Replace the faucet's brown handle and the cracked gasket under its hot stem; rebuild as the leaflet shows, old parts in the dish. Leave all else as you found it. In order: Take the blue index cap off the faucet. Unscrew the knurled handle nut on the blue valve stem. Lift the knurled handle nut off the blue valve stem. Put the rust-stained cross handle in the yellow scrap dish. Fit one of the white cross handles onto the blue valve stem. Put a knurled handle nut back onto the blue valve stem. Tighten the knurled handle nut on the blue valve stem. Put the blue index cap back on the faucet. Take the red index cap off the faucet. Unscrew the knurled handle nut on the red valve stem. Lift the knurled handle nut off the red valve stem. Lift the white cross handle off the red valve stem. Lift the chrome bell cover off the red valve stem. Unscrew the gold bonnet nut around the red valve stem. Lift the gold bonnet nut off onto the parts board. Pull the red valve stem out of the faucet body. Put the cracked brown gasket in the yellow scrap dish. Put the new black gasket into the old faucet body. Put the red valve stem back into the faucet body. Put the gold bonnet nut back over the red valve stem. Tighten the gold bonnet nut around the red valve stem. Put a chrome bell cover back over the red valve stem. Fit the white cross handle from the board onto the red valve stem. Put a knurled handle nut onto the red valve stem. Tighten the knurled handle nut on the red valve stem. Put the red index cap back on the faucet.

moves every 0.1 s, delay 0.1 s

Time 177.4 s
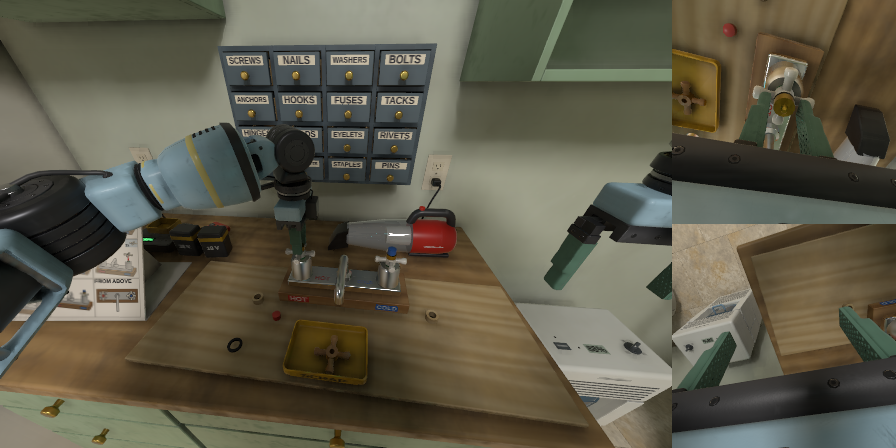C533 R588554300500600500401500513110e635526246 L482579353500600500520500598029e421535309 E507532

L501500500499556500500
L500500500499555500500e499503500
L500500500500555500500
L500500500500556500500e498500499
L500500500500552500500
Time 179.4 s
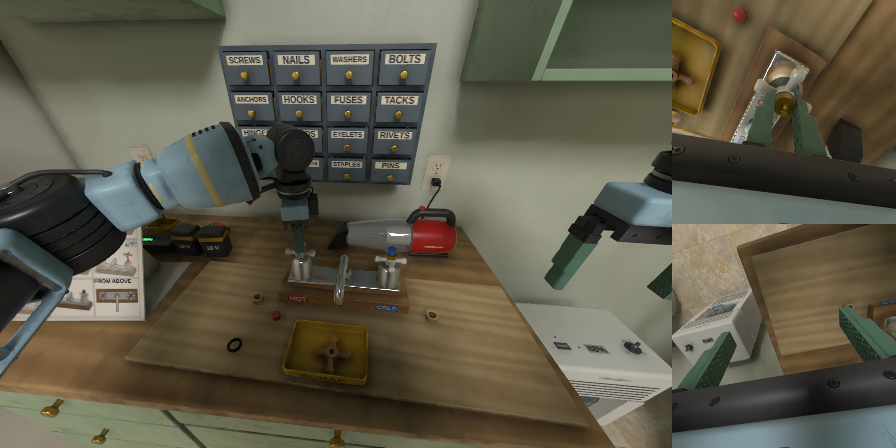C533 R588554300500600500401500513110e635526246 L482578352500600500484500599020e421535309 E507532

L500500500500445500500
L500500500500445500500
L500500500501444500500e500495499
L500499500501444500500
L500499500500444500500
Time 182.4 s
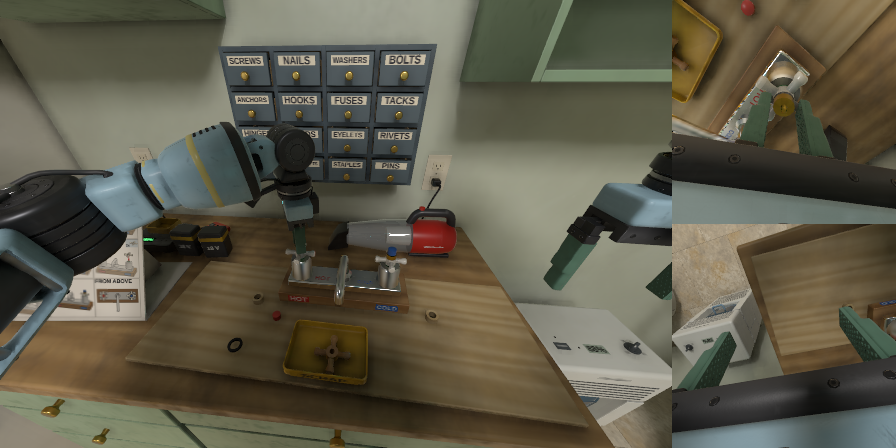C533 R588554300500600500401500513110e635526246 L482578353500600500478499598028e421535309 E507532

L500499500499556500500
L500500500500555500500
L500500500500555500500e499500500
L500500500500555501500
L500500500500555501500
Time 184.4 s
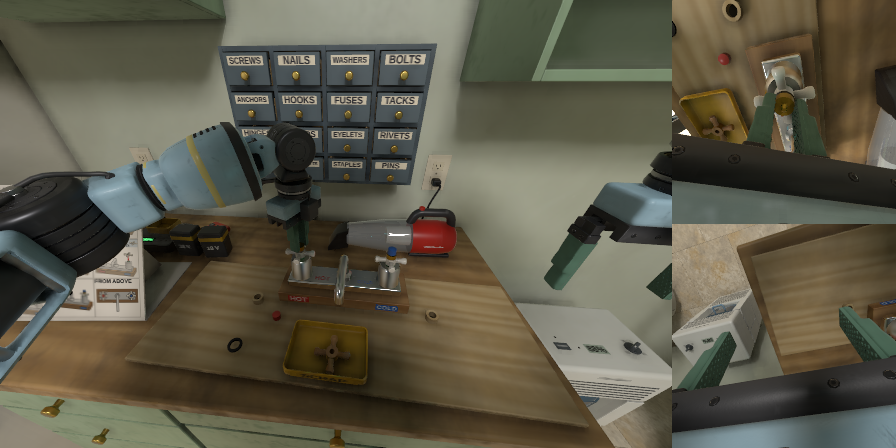C533 R588554300500600500401500513110e635526246 L482578352500600500544500590020e421536309 E507532

L500500500500448500500e500496499
L499500500500448500500
L499500500501448500500
L500500500501448500500e499497499
L500500500501448500500
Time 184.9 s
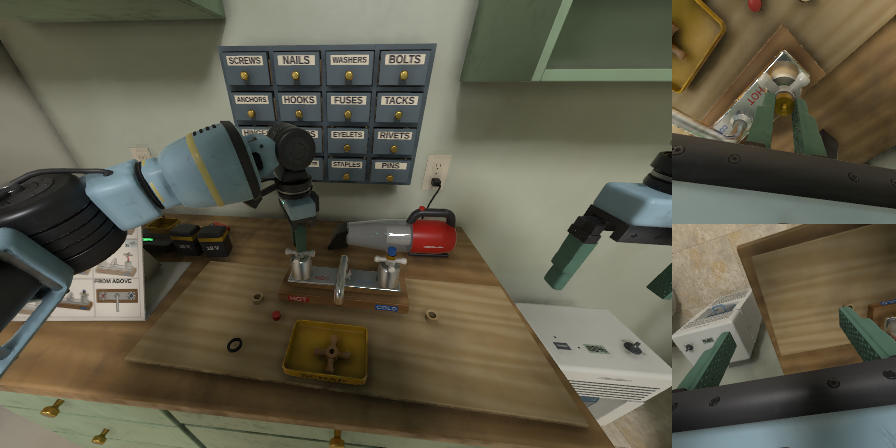C533 R588554300500600500401500513110e635526246 L482578353500600500450500587020e421535309 E507532

L500500500501448500500
L500500500501448500500e499497499
L499500500501448500500
L500500500501448500500e500495499
L500500500501448500500
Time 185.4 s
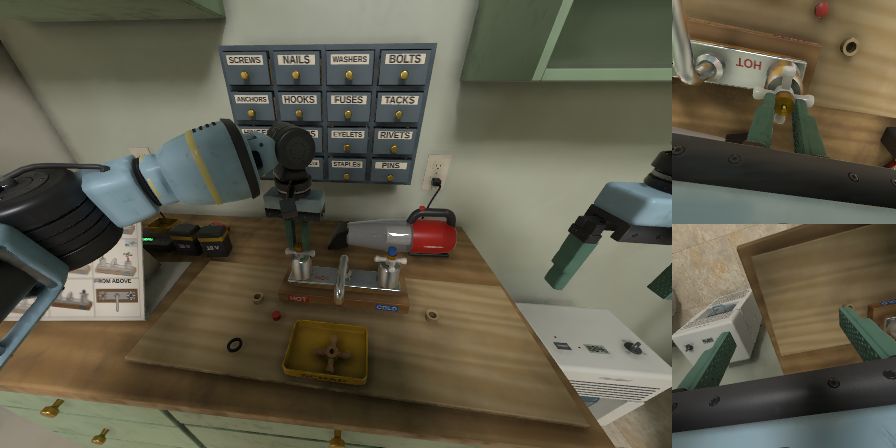C533 R588554300500600500401500513110e635526246 L482578352500600500400500507020e421533308 E507532

L500500500501449499500
L500500500501449499500e499495499
L500500500500448500500
L500500500500451500500
L500499500500469500500
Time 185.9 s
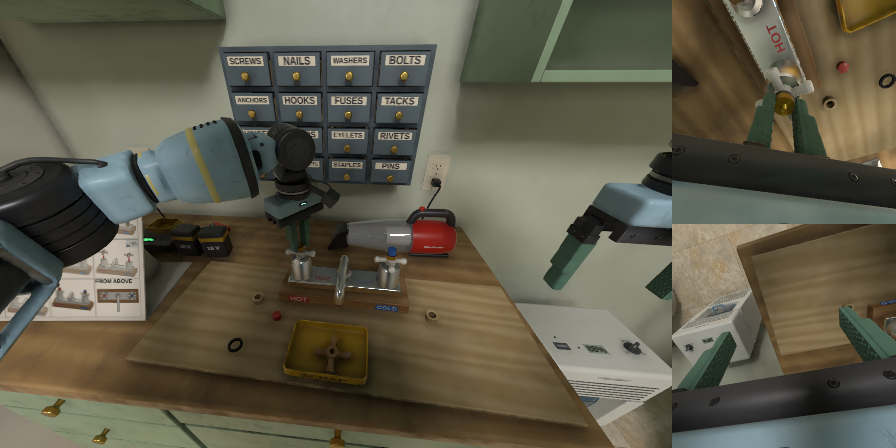C533 R588554300500600500401500513110e635526247 L482578353500600500437500422020e421531308 E507532

L500497500
hold
hold
hold
L500486500
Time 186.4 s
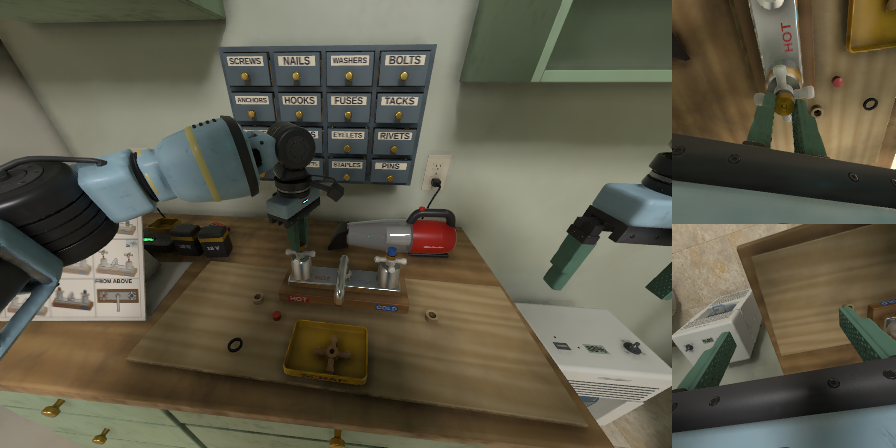C533 R588554300500600500401500513110e635527247 L482578353500600500452500412020e421531308 E507532

L499473500500501500500e503484497
L495466500500507500500
L490469501500514500500
L481477503500517500500
L472490504500518500500
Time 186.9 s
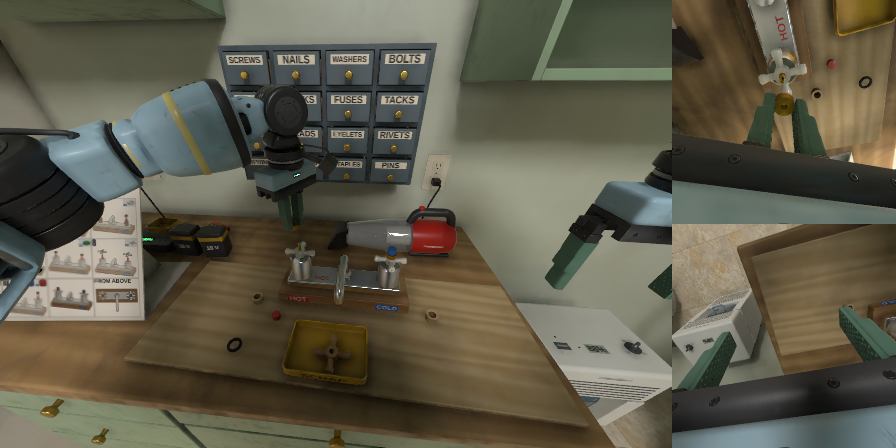C533 R588554300500600500401500513110e635526246 L479563353500600500440500420020e421524306 E507532

L468504504500518500500
L468515504500518500500
L472523503499517501500
L475527503499517501500e481512496
L479532503500518500500
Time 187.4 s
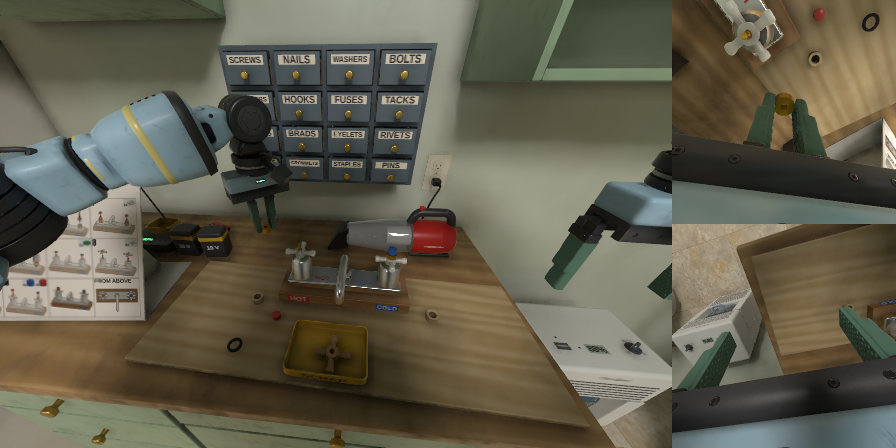C533 R588554300500600500401500513110e636526246 L463569355500600500417500443020e410528304 E507532

L482533503500518500500
L485535502500517500500
L489536502500517500500
L492536501500518500500
L493536501500518500500e494514499
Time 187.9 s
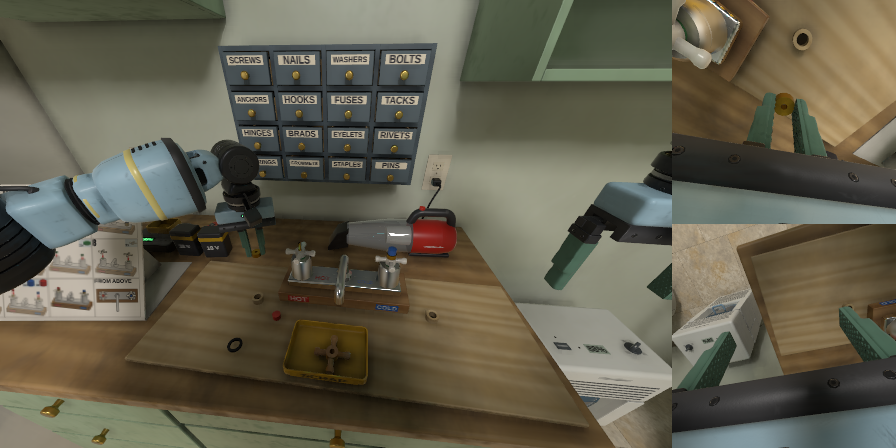C533 R588554300500600500401500513110e635526246 L455588356500600500403500474020e402538302 E507532

L495534501500517500500
L497532500500517500500
L499525500500518500500
L500518500500517500500
L500509500500510500500
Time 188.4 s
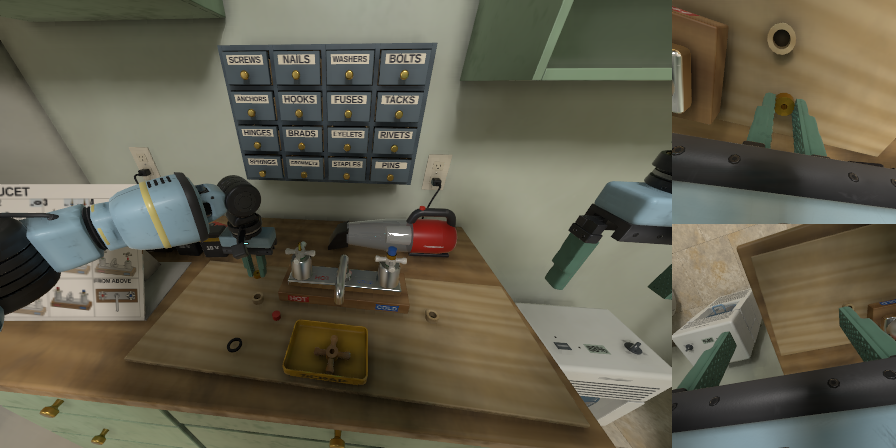C533 R588554300500600500401500513110e635526246 L453604356500600500400500507020e400545302 E507532

L500503500
hold
hold
L500504500
L500509501
L500509501
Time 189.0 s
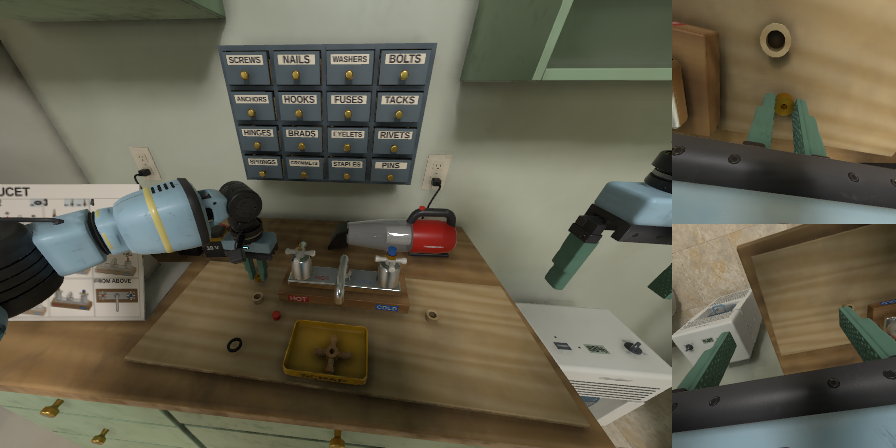C533 R588554300500600500401500513110e635526246 L453607356500600500401500513020e400547302 E507532

L500506500
L500503500
hold
hold
L500500500500500500514
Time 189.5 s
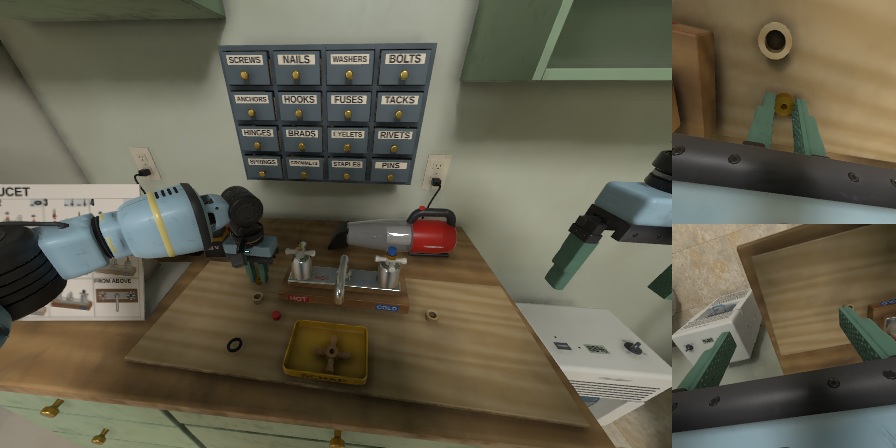C533 R588554300500600500401500513110e635526246 L453609357500600500401500513020e400548302 E507532

hold
hold
hold
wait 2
L500492500
L500482500500500500540
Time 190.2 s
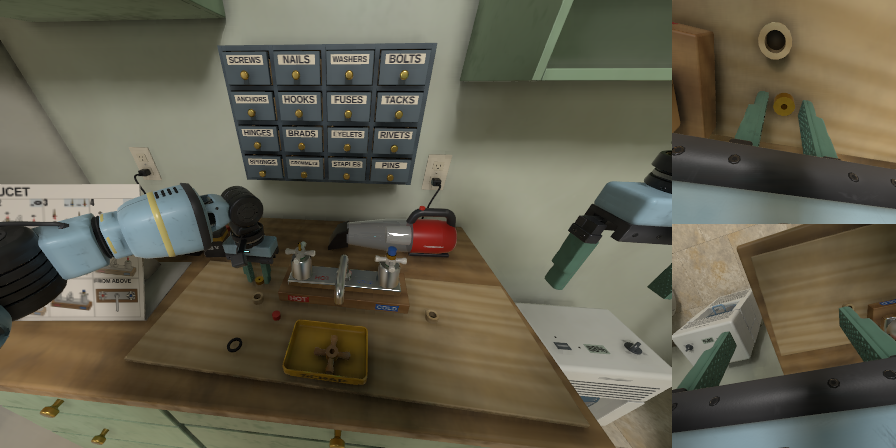C533 R588554300500600500401500513110e635526246 L453609357500600500401500513034e400548302 E507532

L502467500500500500540e500484499
L504456499500500500539e503477500
L508448499e507474501
L512448498
L518451497
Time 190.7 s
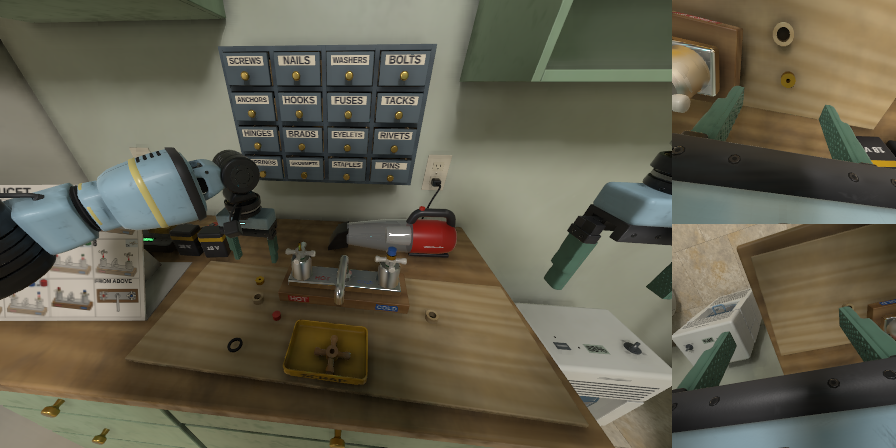C533 R588554300500600500401500513110e635527247 L456588356500600500401500513081e401540302 E507532

L524454497
L534461495500499500500
L541472494e533482509
L543494494e532491509
L540514495e526502508
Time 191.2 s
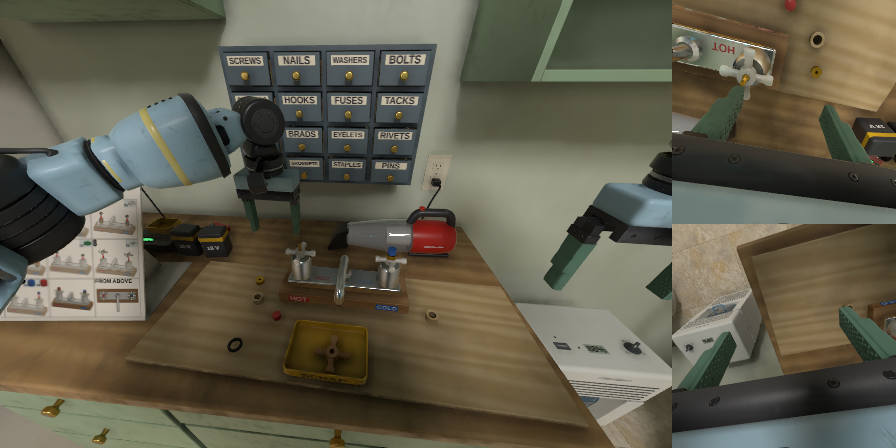C533 R588554300500600500401500513110e635526247 L470568354500600500401500512081e413529305 E507532

L526525497
L512525499
L503516499
hold
L500500500
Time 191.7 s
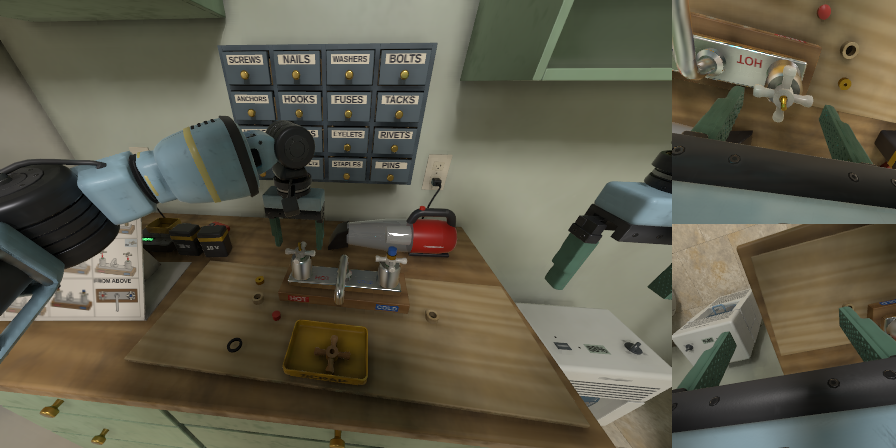C533 R588554300500600500401500513110e636526246 L482577352500600500401500512081e421532308 E507532

hold
L500502500
L500508500
L500514500
L500514500
L500510500
